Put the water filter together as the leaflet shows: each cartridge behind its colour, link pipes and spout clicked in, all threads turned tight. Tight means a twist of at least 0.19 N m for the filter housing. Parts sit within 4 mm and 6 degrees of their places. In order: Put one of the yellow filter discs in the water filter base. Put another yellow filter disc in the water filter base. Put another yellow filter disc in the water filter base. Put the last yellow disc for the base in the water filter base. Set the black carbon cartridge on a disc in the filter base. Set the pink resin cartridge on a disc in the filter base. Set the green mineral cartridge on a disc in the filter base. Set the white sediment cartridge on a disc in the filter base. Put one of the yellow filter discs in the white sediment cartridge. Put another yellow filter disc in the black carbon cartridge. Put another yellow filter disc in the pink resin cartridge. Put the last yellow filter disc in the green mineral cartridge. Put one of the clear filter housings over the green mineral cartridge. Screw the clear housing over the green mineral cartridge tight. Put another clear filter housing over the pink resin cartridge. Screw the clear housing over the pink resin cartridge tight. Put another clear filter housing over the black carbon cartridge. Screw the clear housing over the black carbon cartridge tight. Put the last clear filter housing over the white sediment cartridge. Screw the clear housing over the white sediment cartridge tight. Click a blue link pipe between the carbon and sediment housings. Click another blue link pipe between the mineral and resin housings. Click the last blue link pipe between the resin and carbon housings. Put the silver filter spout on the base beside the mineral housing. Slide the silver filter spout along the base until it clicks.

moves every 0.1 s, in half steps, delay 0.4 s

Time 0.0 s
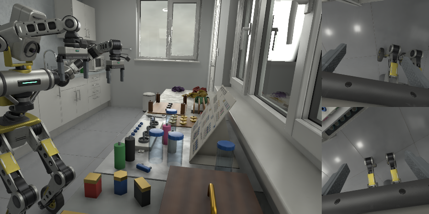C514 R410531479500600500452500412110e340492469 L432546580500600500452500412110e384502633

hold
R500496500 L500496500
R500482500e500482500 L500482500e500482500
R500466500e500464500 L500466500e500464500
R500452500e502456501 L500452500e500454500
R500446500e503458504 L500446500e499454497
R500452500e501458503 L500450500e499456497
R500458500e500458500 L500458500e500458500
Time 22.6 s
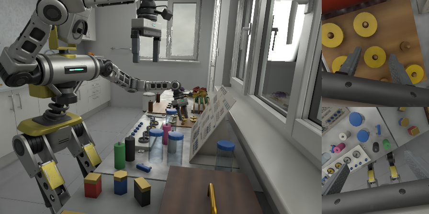C514 R488509436500600500452500412110e418470426 L539602579527594479438500422055e453554603

L500500500500500500460
L500500500500500500490
L500500500500500500490
L500500500500500500490
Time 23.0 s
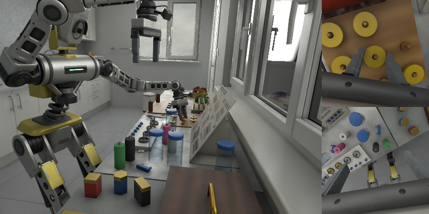C514 R488509436500600500452500412110e418470426 L539602579527594479438500422042e453554603

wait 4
L500468500
L497438496
L483424476500506500500
L465428450500512500500
L452436432500520500500
L446444422500526500500
L443448419499532502500
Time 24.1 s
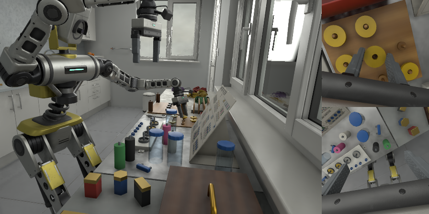C514 R488509436500600500452500412110e419470426 L538595579527594479438500422042e453552604

L443450419499534502500
L443452419499536502500
L444456421500538500500
L446470425500540500500e518466505
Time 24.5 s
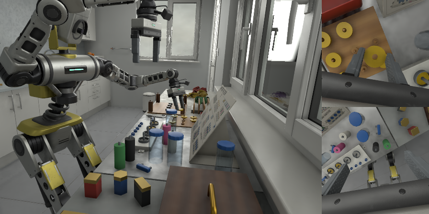C514 R488509436500600500452500412110e419470426 L528580563524594475426501433042e452549606

L446486425497540501500
L446496425497540501500
L449498424497538501500
L455500434499532502500e525444499
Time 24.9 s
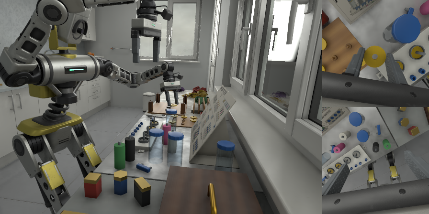C514 R488509436500600500452500412110e419470426 L516570547516594470411501454042e456544606

L461502446500526500500e526476489
L465502450498524499500e526526475
L459516440497526501500
L451538430499528502500e534566452
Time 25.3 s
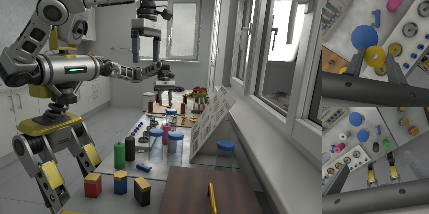C514 R488509436500600500452500412110e419470426 L505569531507594467402500481042e461533606

L448550426500526500500
L450548431498522499500
L462544447498514499500
L475540465500508500500
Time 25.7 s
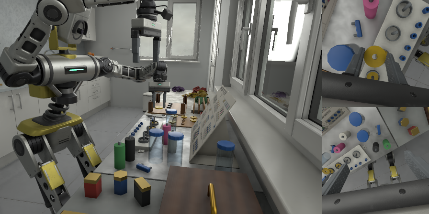C514 R488509436500600500452500412110e419470426 L498571521501594466400500497042e466539601

L487528482
hold
L498502499
L500500500
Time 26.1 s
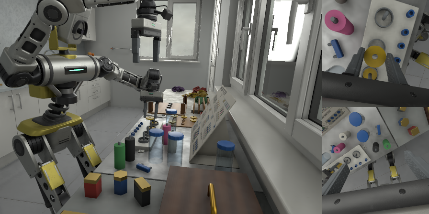C514 R488509436500600500452500412110e419470427 L487582506495594466401500514042e471553590

hold
L499508502
L499518502
L499524502
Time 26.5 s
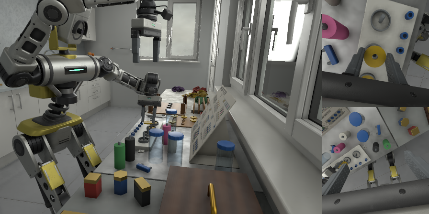C514 R488509436500600500452500412110e419470427 L486585504495594466401500514042e471554589

L501528503
L502534501
L500542500
L498536499
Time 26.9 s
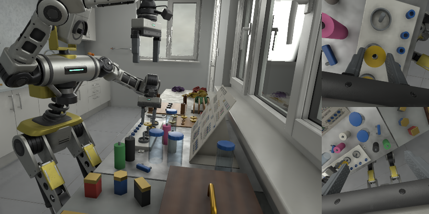C514 R488509436500600500452500412110e419470427 L486588504495594466401500514042e470555590

L500522500
L500508500
L500502500
hold
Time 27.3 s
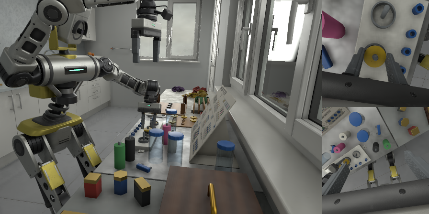C514 R488509436500600500452500412110e419470427 L486595505495594466401500514042e468556591

hold
L500500500500500500510
hold
hold
hold
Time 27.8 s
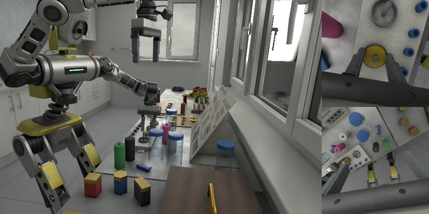C514 R488509436500600500452500412110e419470427 L486597505495594466401500514042e467557591

L502492501
L502464501
L508438511503498499500
L520424535504496500500
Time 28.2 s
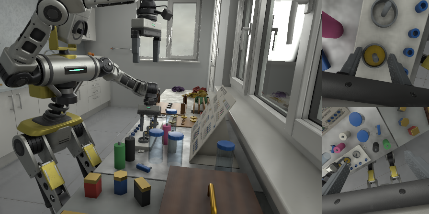C514 R488509436500600500452500412110e419470427 L486597505495594466401500514052e467557591

L532422555507492499503
L538424565509488500500
L542432571512484499500
L546450580513478500500
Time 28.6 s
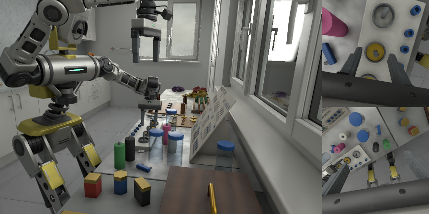C514 R488509436500600500452500412110e419470427 L488586508496594467401500513052e469552592

L551470589516474499500
L554490596520472501500
L554506596521472502500
L552526590519472503500
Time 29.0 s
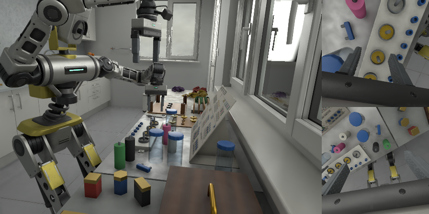C514 R488509436500600500452500412110e419470427 L497571523500597475400500501055e468538600

L548544586517474502500
L545560579514478503500
L541568573512482502500
L536568566510486503500
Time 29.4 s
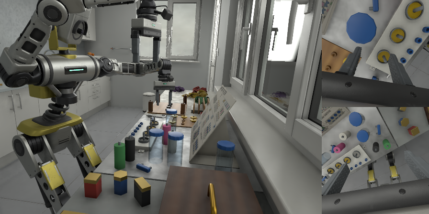C514 R488509436500600500452500412110e419470427 L508572543502599488402500480055e463525606

L530562556508490502500
L523552539504494500500
L514540525
L508520511
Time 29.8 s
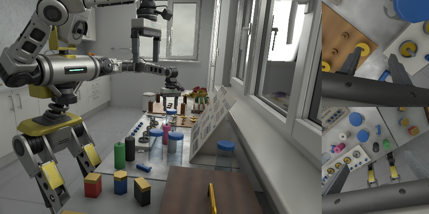C514 R488509436500600500452500412110e419470426 L517586559500600498406499466055e462523607

L503506504
hold
hold
L498518499502498501500
